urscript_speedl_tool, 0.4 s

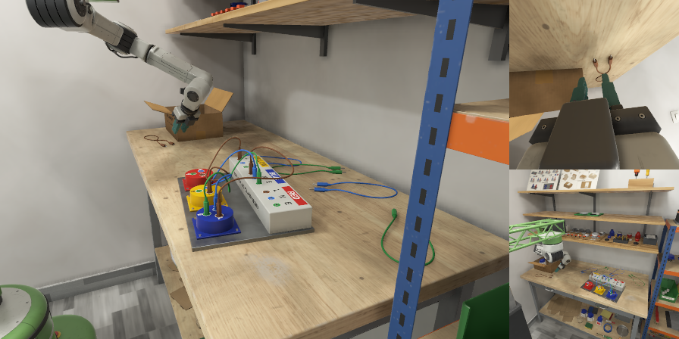R -312 307 1378, -45 73 51, -75 -1 -66, 29. Base. Camera 387, 0 33 94, 100 1 0

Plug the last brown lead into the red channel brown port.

speedl(in_tool([-0.011, 0.008, 0.162, 0.00, 0.00, 0.00]), a=5)
rq_move(175)
set_base([0.000, 0.000, 0.000])
